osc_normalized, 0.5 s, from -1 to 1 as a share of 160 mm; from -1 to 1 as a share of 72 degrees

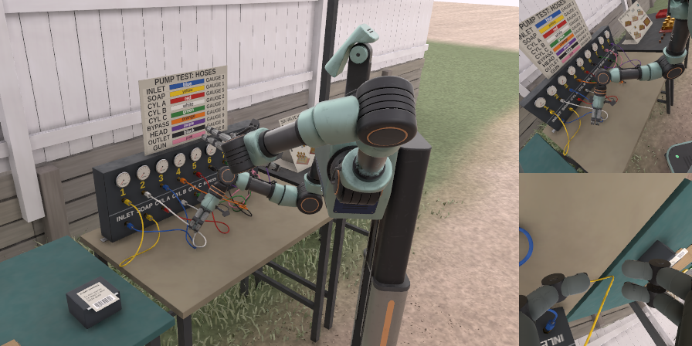R 542 -170 129, 50 43 -76, -6 89 46, 28, tips 0 -23 130, 12 22 131, -12 22 130. L 353 100 553, 4 -94 -34, -91 11 -40, 126, tips 0 102 126, 12 -103 129, -12 -103 129. Base. Camera 299 1175 981, 1 -91 -42, -100 -2 3

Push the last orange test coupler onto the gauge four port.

[-0.006, 0.030, -0.010, 0.001, -0.001, 0.003, 0.56, 0.000, 0.000, 0.000, 0.000, 0.000, 0.000, 0.000, 0.000, 0.000, 0.000, 0.000, 0.000, 0.000, 0.000, 0.000, -1.00, 0.000, 0.000, 0.000, 0.000, 0.000, 0.000, 0.000, 0.000, 0.000, 0.000, 0.000, 0.000]
